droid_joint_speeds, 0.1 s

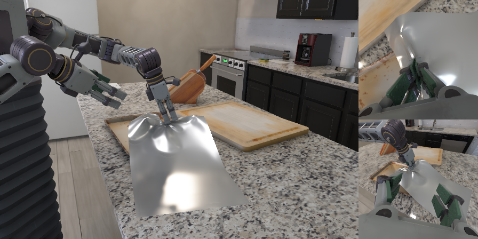R joints 38 31 -41 122 -113 63 7, 503 67 272, 25 82 -51, 86 -43 -27, 82. L joints 39 66 -47 116 -129 88 76, 550 370 110, 29 19 -94, 57 -82 1, 2. Torso joints 469. Camera 986 -602 476, -36 87 -33, 92 38 1

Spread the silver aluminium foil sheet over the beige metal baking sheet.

[-0.10, -0.20, -0.28, -0.16, -0.44, -0.15, 0.16, 0.32, -0.34, 0.71, 0.12, 0.26, 0.29, -0.49, -0.03, 0.99, 0.000]
